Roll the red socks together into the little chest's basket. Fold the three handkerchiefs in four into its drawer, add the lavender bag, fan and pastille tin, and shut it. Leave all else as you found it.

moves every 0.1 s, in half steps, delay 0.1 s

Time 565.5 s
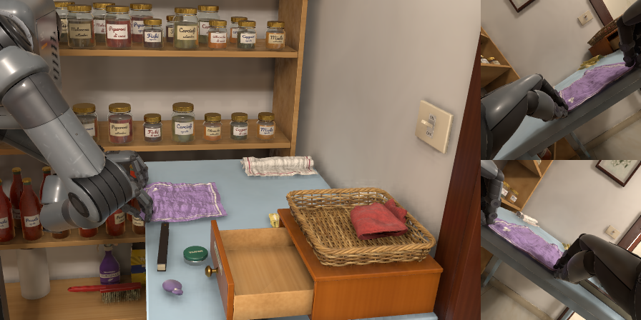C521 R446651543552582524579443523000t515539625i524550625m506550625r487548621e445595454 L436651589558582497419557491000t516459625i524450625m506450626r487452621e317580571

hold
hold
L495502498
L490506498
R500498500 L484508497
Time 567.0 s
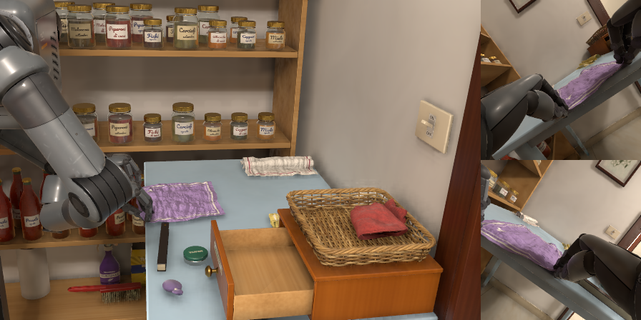C521 R446651543552582524579443523000t515540625i524551625m506550626r487548621e445595454 L431654588558582497419557491000t516459625i524451624m506450626r487452621e316578569

L503504497t501497499i500496501m500499499r500497500
L503504499t501503499i501494500m500493499r499493500
L504502500t501499499i500497500m500497500r500498500
L506502501t501505499i501493500m500492500r499494500
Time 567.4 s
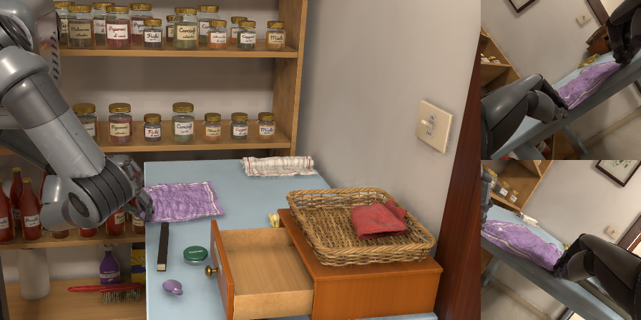C521 R446651543552582524579443523000t515540625i524551625m506550626r487548621e445595454 L432655587558582497418557491000t516461624i524448625m506448625r487448621e316579569

L508502501t500501500i500497500m500499500r500498500
L510502502t500507500i501493500m500494500r499493500
L513502501t500502500i500497500m500499500r500497500
L514500502t500507500i501492500m500493500r499492500
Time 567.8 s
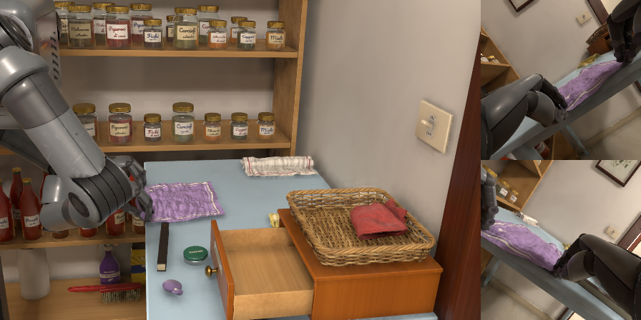C521 R446651543552582524579443523000t515540625i524551625m506550626r487548621e445595454 L434655588558582497419557491004t517464624i524443625m506443624r487443621e317580569

L516500503t500502500i500498500m500495502r500497501
L518500504t500507500i501493500m500487502r499491501
L514500504t500502500i500499500m500493502r500498500
L505496502t500502500i500498500
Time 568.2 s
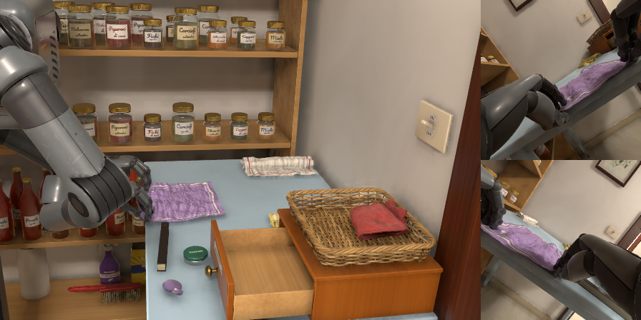C521 R446651543552582525579443523000t515540625i524551625m506550626r487548621e445595454 L436655588558582498419557491013t517468624i525438625m506439624r486438621e319582570

L500494500t500498500i500503500m500503500r500503500
L498492499t500495499m500501499r500505500
L498490499t501491498i500504499m500502499
L498492499t501488497i500505498m500503499r500504500
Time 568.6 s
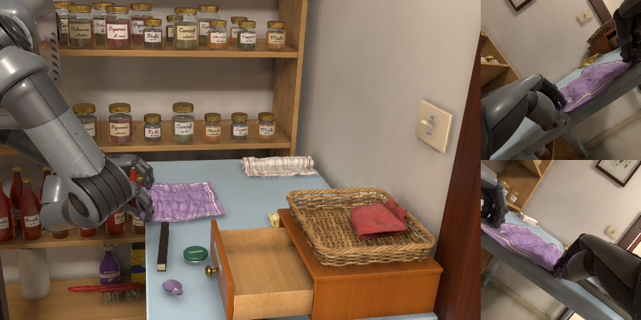C521 R446651543552582524579443523000t515540625i524551625m506550626r487548621e445595454 L437654588558582497419557491016t517469624i525437625m506435625r486438621e319582570

L498492499t501494499i500503499m500502500
L497492501t499501502i500502501m500504501r500502500
L499492502t499503502m500504500r500504500
Lt499501501i500503500m500505500r500505500
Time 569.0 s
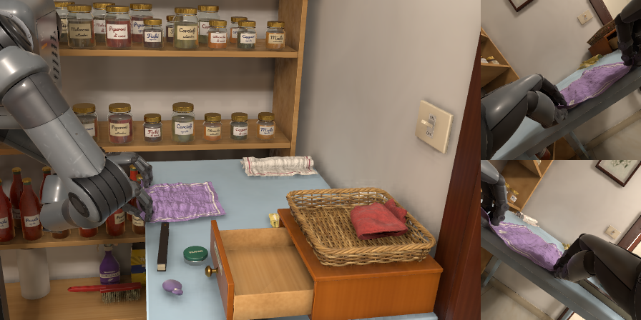C521 R446651543552582524579443523000t515540625i524551625m506550626r487548621e445595454 L437652588558582497418557491005t517461622i525441624m506438624r486441621e318581570

L500498500t500496500i500505500m500505500r500505500
Li500505500m500505500r500506500
L500498500t500496500i500504500m500505500r500505500
Lt500496500i499506500m500505500r500505500
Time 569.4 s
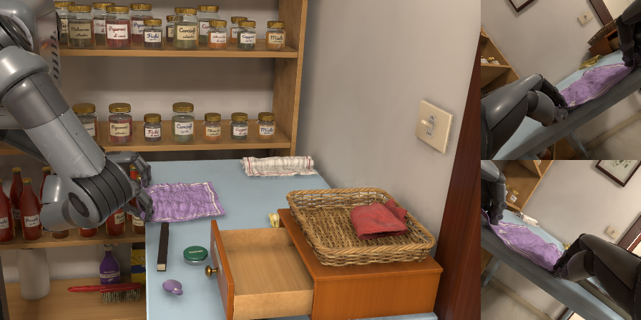C521 R446651543552582524579443523000t515540625i524551625m506550626r487548621e445595454 L437652588558582497418557491000t517460623i524445625m506444625r487447621e318581570

Lt500495500i499506499m500505500
Lt500493500i499507499m500505500
Lt501495499i500504499m500501500
Lt501490497i499508498m500504499
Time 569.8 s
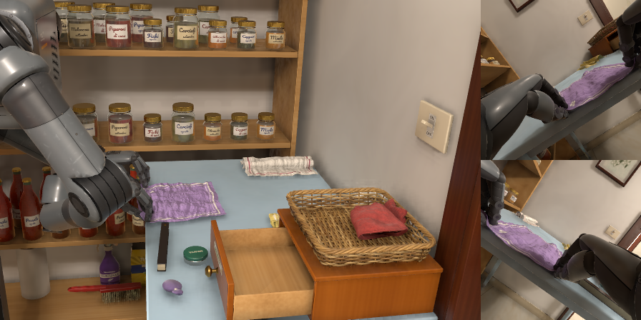C521 R446651543552582524579443523000t515540625i524551625m506550626r487548621e445595454 L437651588558582497419557491000t516461625i524447626m506448626r487452621e318581570

Lt502485495i499510497m500505497
Lt502482494i499511496m500506497
R504494502498500504500 L502492501498500504500
R508484501496500509500 L506482501498500510500
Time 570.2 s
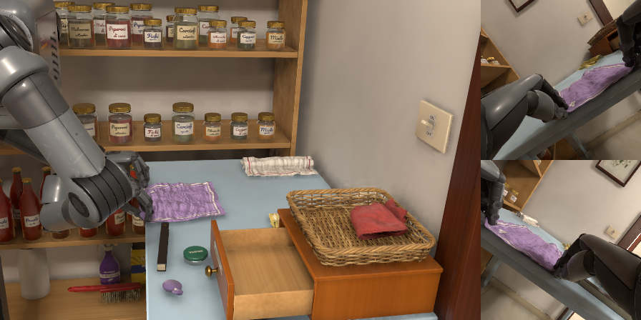C521 R446651543552582524579443523000t515540625i524551625m506550626r487548621e445595454 L437651588558582497419557491000t515461625i524449625m506449625r487452621e318581570

R512476503495500515500e520482489 L510474502499502517500
R516470503496500520500e524478486 L514468502497502521500
R520466504494500524500e523476484 L518466504497500523500
R523466503491502525500e521476483 L520466504498500525500
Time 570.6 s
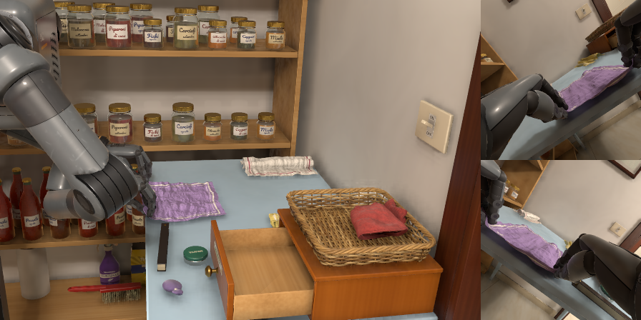C521 R448646544543587522584452525000t515540625i524551625m506550626r487548621e448591452 L439647589548587496413548491000t515461625i524449625m506449625r487452621e316579575

R526466505491500525500 L524466504498500525500
R530466507493500525500m500494497 L529466504497500527500
R535468509492500527500 L534466507498500530500
R538470508491500529500 L538470508497500531500
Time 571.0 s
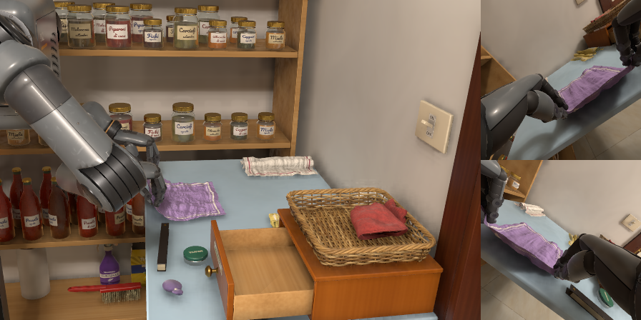C521 R453639544526595517592470527000t515540625i524551625m506551626r487548621e453586448 L443640590531595494405530490000t515461625i524449625m506449625r487452621e319581587

R540474509491502529500 L541478507497500531500
R544480509491502529500e522470499 L542482508497502531500e584536581
R546486510491500529500e525468502 L544486509497502531500e596534575
R548488510491500531500 L546490510496500533500e605532564
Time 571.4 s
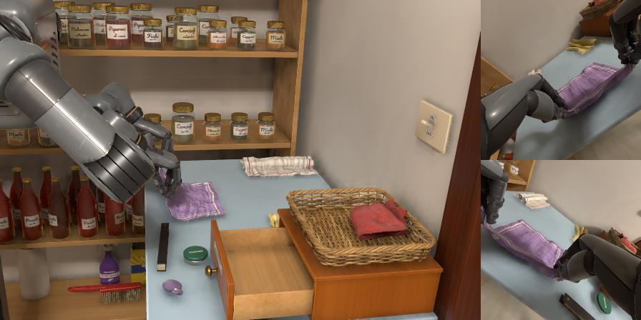C521 R460634546504599510596493528000t515540625i524551625m506551626r487548621e457580446 L451634591509599492401508490000t515461625i524449625m506449626r487452621e334589604

R548492510491500531500 L547494508496500533500
R548494510491500529500 L547496508497500531500
R546500510492502527500 L544502509498500530500
R544506509492502527500 L542508508498500530500
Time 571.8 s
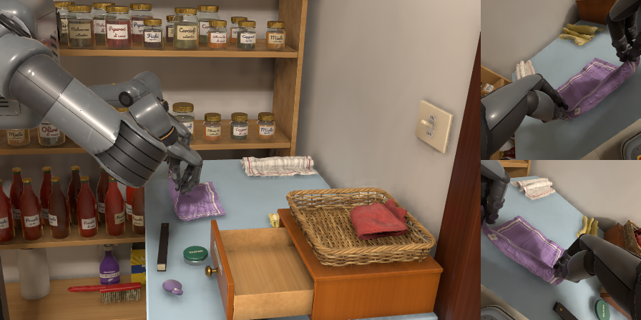C521 R470633548482598503595516528000t515541624i524551625m506551626r487548621e462575448 L461633593485598489402484490000t515461625i524449625m506449626r487452621e357595615

R542510508492500527500 L542512508499502528500
R541514507493500525500 L542516508498502525500
R538518508495500522500 L538518508497500523500
R534520507496500520500 L532520506497500521500
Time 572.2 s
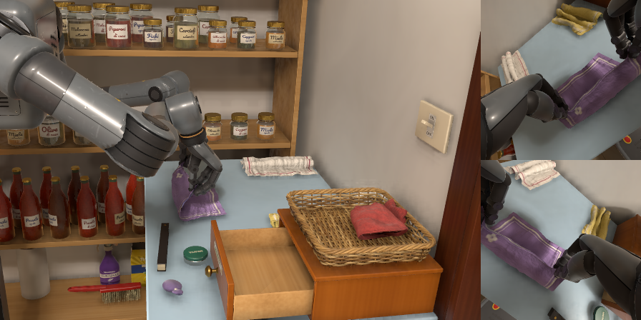C521 R478635550463593498589537526000t515541624i524551625m506551626r487548621e464572453 L469635595465593487407463490000t514460625i524449625m506449626r487452621e377597619

R531522505496500518500 L531522505498500519500
R531524505495502515500 L531526505499500517500
R528526506496502514500e506494531 L528526506500500515500
R524524506497500512500e504496530 L524526504500500511500
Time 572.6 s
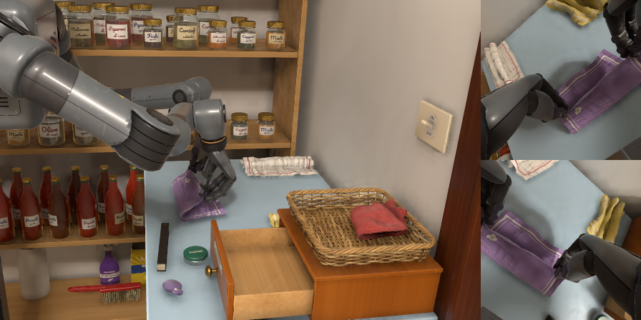C521 R485640551450586495583550524000t515541624i524551625m506551626r487548621e465572459 L476640596451586486414450491000t514460625i524449625m506448626r487452621e390597618

R516518503497500507500 L514518502499500506500
R509510500498500504500 L506510501498500504500
hold
L500500500
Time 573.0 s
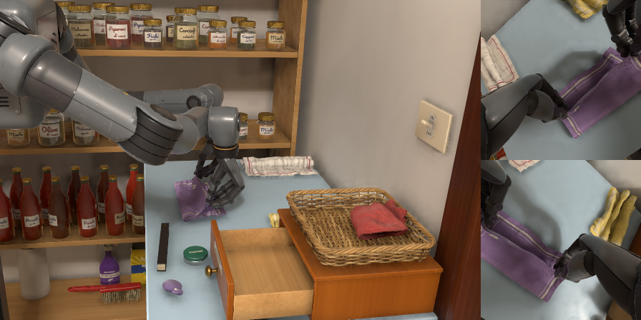C521 R489644552444582493579556523000t515541624i524551625m506551626r487548621e466572464 L479644597445582485418444492000t514460625i524449625m506448626r487452621e397596617

hold
R500502500
L500502500
R504506500 L504506502
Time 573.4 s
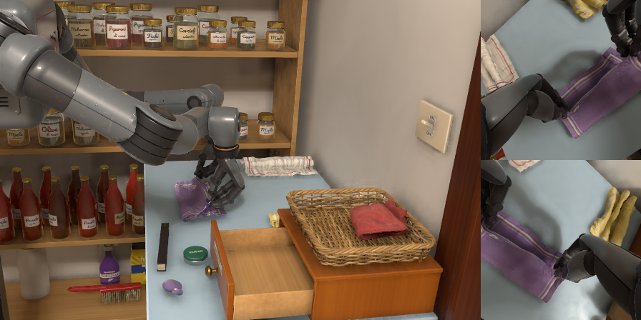C521 R489644552444583493580556523000t515541624i524551625m506551626r487548621e466572464 L479644597445582485418444492000t514460625i524449625m506448626r487452621e397596617

R508510501 L508512501
R512516503 L513516501502500501500
R514520502499500502500 L516520503
R516520503 L516520503499500502500
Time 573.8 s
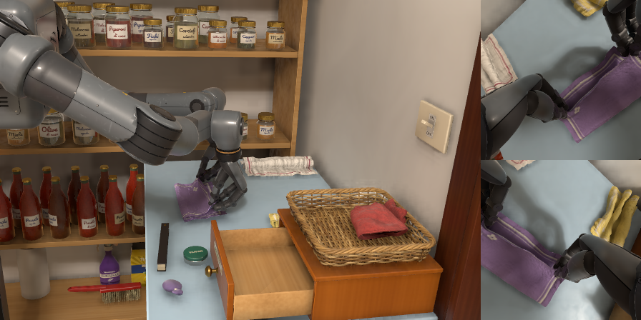C521 R491647552444582493579556523000t515541624i524551625m506551626r487548621e466572466 L481647597445582485418444491000t514460625i524449625m506448626r487452621e398596616

R516518503 L516518503
R514514504 L514512502
R510508502501500498500 L510508502501500498500i499509497
R508504501502500490500t502510497i500494498m500496497r500502500 L506504501502500490500t503488496i500506498m500503498r500498500
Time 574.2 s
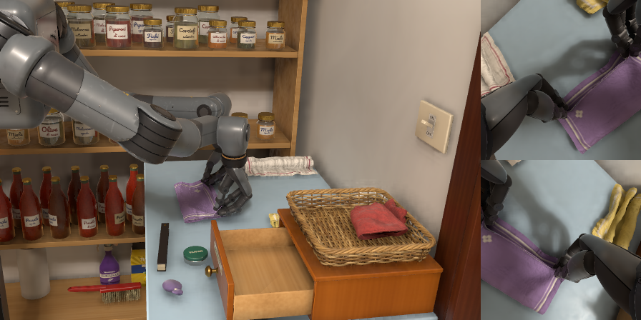C521 R494650553443582493579557523000t515541624i524551625m506551626r487548621e465573469 L485650598444582485418443492000t514460625i524449625m506448626r487452621e402596615

R504500500504500480500t502506498i500497499m500498498 L504500500503500479500t503492498i500503499m500502499
R501498498509500471500t502497499i500505499m500505498r499507500 L500498500503500469500t502502499i500495500m500496499r499493500
R498498499511500465500t502500499i500500499m500500498r500503500 L498498499504500462500t502498499i500498500m500500499r500497500
R498498499512500464500t502496499i501506499m500505498r499507500 L498498499504500462500t502503499i501493499m500495499r499493500
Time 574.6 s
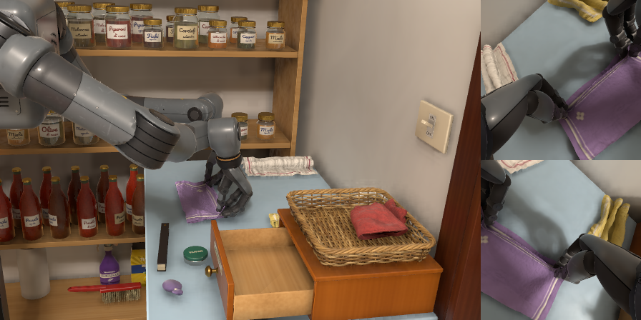C521 R495651553458591496587542525000t516540624i524553625m506553625r487552621e464574465 L486651598460591487410458491000t515461624i524448625m506447625r487448621e396597615

R498500499511500465500t501498500i500503499m500502500r500503500e492510468 L500500500503498464500t502499499i501493500m500500499r500499500
R500502500509500471500t501492499i501509498m500507500r499508500 L502500501502498470500t502505498i501489497m500495500r499494500
R502502501506500476500t500497500i500503500m500503501r500503500 L500500500502500475500t500501499i500497499m500499500r500498500
R501502503507500479500t500493500i501507501m500507500r499508500 L500500500503500477500t500507500i500496500m500493500r499493500
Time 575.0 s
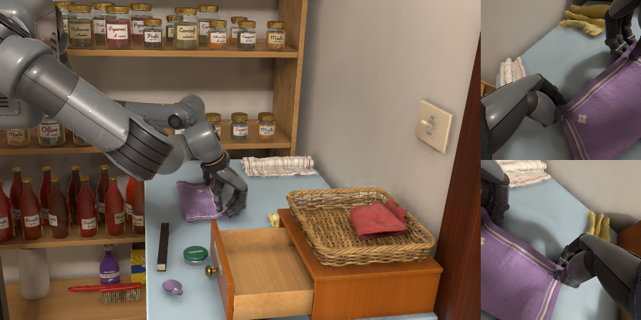C521 R496651553479598503594520527004t517537623i524557624m506557624r487557621e463576458 L487651598481597489403480490002t517462623i524442624m506445624r487445621e383600615

R500502500506498481500t500496500i500503501m500504500r500504500 L500502500503500479500m500495500
R501502498505500483500t500493500i501507500m500508500r499508500 L503502499502500481500t500510501i501493501m500490500r499491500
R501502498504500486500t500498500i500501500m500502500r500502500 L503502499502500486500t500503500i500498500m500497500r500497500
R500502500502500490500t500495500i500504500m500505500r500504500 L502502501501500492500t500506500i501495500m500494500r500495500
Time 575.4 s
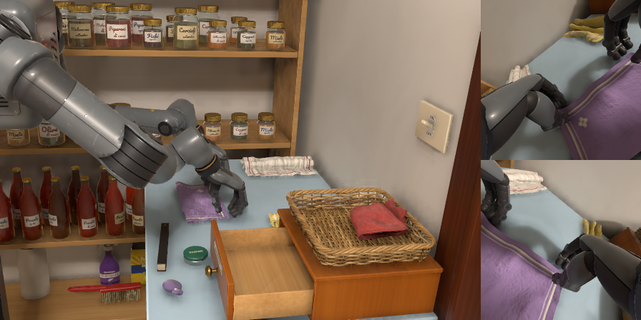C521 R497651553494600508596503528019t517529623i525565624m506565624r486565621e460579456 L488651598498600491401497490018t517471623i525436625m506436624r486436621e376601613

L499502502500500496500m500497500r500497500
hold
hold
Rr500501500
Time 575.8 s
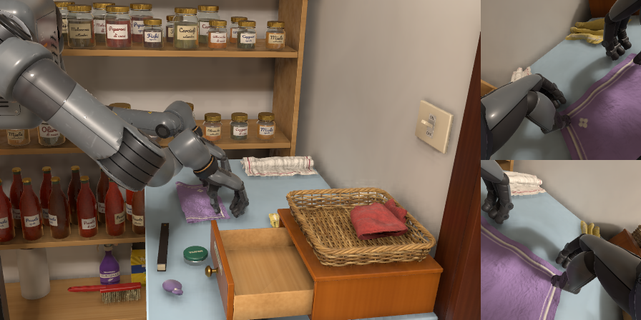C521 R497651554497600508596500528026t517525623i525568624m506568624r486568621e459580456 L488651598501600491401500490026t517475623i525432625m506432624r486432621e374601612

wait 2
R500494500t500499500i500502500m500501500r500501500 L500494500
R500486500t500498500i500503500m500502500r500502500 L500488500
R500480500m500502500r500502500 L500482500
R500478500t500497500i500503500m500503500r500503500 L500476500
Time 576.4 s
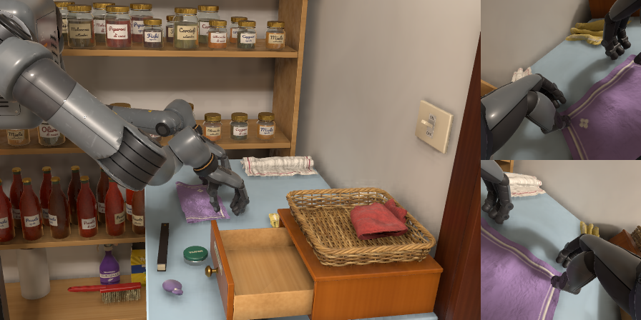C521 R497649554497600508596500528029t517524623i526570624m506569624r485570621e460580455 L488650598501600491401500490026t517475623i525432625m506432624r486432621e374601613

R500476500e509486495 L499474502
R500476500t500497500i500502500m500503500r500503500 L499474502
R500478500 L499474502
R500482500t500497500i500502500m500503500r500503500 L501476503
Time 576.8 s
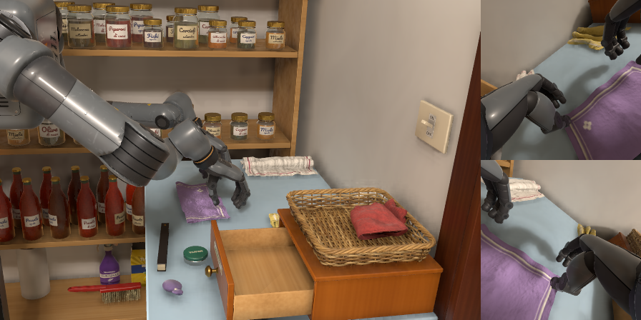C521 R497644554497600508596500528034t517521623i526572624m506573624r485573621e461577454 L488644598501600491401500490026t517475623i525432625m506432624r486432621e374600614

R499486502500498500500i500502500m500502500 L502476505
R497490503500494500500t500497500i500503500m500503500r500503500 L501478507500498500500i500499500r500499500
R494492504500490500500 L503480512502498501500
R490492507498484499500t500497500i500503500m500502500r500502500 L506480516502498501500m500499500
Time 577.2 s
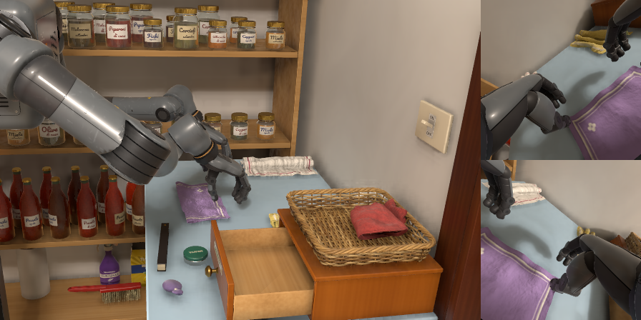C521 R497642554497600508595500531040t517519623i526575624m506576625r485576621e462576454 L488639600501600491401500489026t517475623i525432625m506432624r486432621e375599615

R487492510497478497500t500497500i500503500m500502500r500502500 L510480522502496501500
R486494511497474497500m500502500r500502500 L512480527502494501500t500501500
R484494512498470499500t500497500i500503500m500503500r500503500 L515480531502494501500
R480492515498466499500e512476497 L517480531502494501500i500499500r500499500
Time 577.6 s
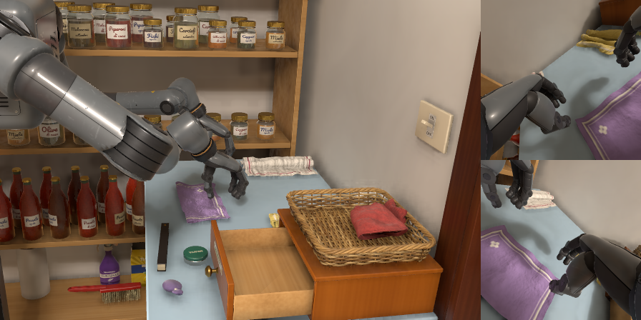C521 R494640556498600506588499547046t517516623i526578624m506578625r485578621e463574453 L491635605501600493401499486027t517475623i525431625m506431624r485431621e377598617

R480494515497464497500t500497500i500503500m500503500r500503500e515474500 L518480534504494500500
R480496515497462497500 L519480537504494500500m500499500
R478496514496462498500t500496500i500503500m500503500r500503500 L518482539504494502500
R479494517496462498500t500498500m500502500 L520482539504494502500t500501500
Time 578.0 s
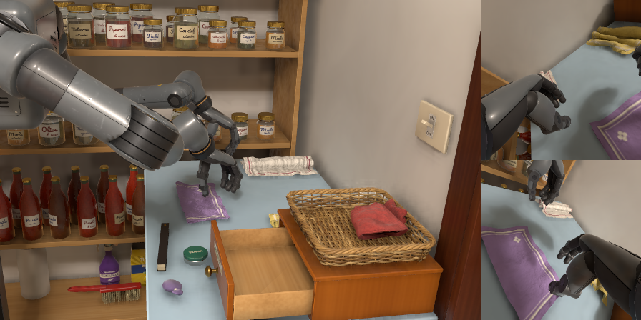C521 R490639559498600503572499569051t517513623i527581624m506581625r484581621e466569452 L494631612500600495402499481028t517475623i526431625m506431624r485430621e381597619

R479496517496464498500t500496500i500504500m500504500r500504500 L519484537504494500500
R480496515499466497500t500498500i500502500m500502500r500502500 L518484534504494500500i500499500
R483498514499470497500t500496500i500503500m500504500r500504500 L516486533504492502500
R484500512498472499500t500498500m500501500r500502500 L517486531502494501500t500501500m500499500r500499500
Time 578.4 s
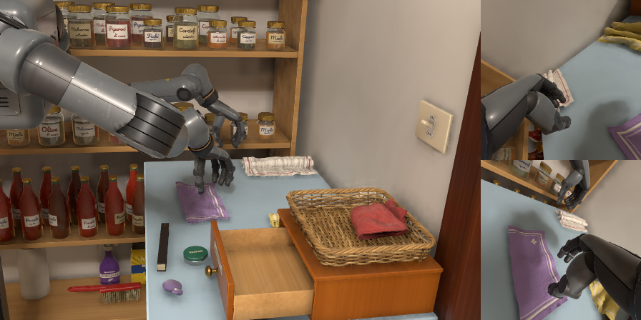C521 R485638563500600501552499586058t517510623i527584624m506584625r484584621e468565454 L498627621500600498403499477029t517476623i526430625m506430624r485430621e385595622

R485500513498472499500t500496500i500503500m500503500r500503500 L514490528503494499500
R485502513500472500500t500498500m500501500r500501500e512472516 L511492525503496499500
R485502513502472501500t500497500i500503500m500503500r500503500 L508496517502498501500
R486504511502474501500 L507496510502498501500
